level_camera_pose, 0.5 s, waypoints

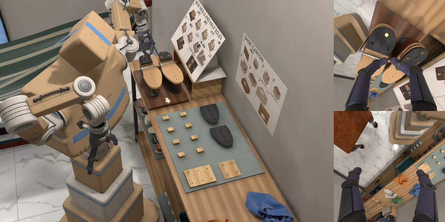R -207 1119 870, 0 100 0, 51 0 86, 126, tips 0 -74 146, 0 74 147. L -79 1420 1853, 23 95 -20, 66 0 75, 5, tips 0 10 146, 0 -11 147. Base. Camera 1619, 1 72 70, 100 -1 0
R448780467500600500551500586126t500500500i500500500 L480855713523595480566500575005t500500500i500500500 B500500500

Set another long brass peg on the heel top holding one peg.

L480855713523595480566500575000t500496498i500506498
